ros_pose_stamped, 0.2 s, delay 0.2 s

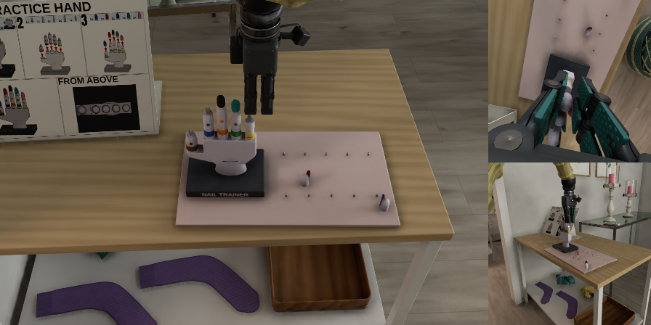R 811 -97 222, 0 0 -100, -91 41 0, 17. Camera 156 228 869, 61 -27 -74, -42 -91 -1
pose: {position: {x: 0.8110, y: -0.0975, z: 0.2221}, orientation: {x: -0.542, y: 0.840, z: 0.001, w: 0.001}}
gripper: {position: 0.0172}

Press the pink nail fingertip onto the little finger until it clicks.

pose: {position: {x: 0.8122, y: -0.0981, z: 0.2144}, orientation: {x: -0.543, y: 0.840, z: 0.001, w: 0.001}}
gripper: {position: 0.0002}
